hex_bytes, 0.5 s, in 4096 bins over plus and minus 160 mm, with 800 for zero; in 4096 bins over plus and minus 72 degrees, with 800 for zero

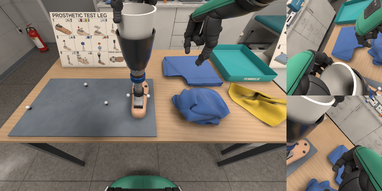R 130 162 271, 0 100 -1, -26 1 97, 24, tips 15 20 124, 15 74 125, 6 44 74, -10 40 66, -22 39 59. L -16 74 300, -3 100 0, -65 -2 -76, 86, tips 15 5 124, 21 -96 125, 4 -95 125, -13 -91 121, -28 -92 108. Base. Head 0 42. Camera 1268, 0 77 64, 100 0 0

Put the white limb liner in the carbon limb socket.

800800800800800800BE38008008008008008008008008008008008008008008008037FB88980080080043F800800800800800800800800800800800800800800800800800800800800
